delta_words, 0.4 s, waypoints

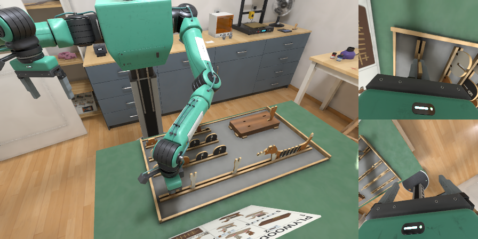R -427 297 503, 0 100 1, -100 0 7, 110. L -48 627 348, 0 100 0, -32 0 95, 6. Base. Camera 687, -2 64 77, 100 3 0

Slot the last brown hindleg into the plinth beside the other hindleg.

R right 0 ccw 1 L right 5 up 25 away 5 tipaway 0 close 6 B500500500
